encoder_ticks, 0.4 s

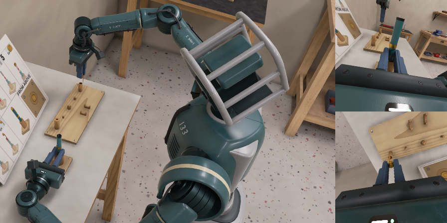R joints 109 40 -124 71 -69 76 29, 561 -317 986, 0 -1 -100, 9 100 -1, 14. L joints 34 31 -42 77 134 -63 88, 489 45 950, 1 -100 0, -100 -1 0, 14. Torso joints 419. Base. Camera 112 881 2048, 6 -73 -68, -95 -24 18
3287,2506,639,2859,1259,2909,2379,14,2431,2396,1570,2928,3577,1332,3051,14,419,0,0,2048

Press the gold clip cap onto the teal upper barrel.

3337,2468,691,2912,1273,2975,2280,0,2431,2396,1570,2928,3576,1332,3051,0,419,0,0,2048
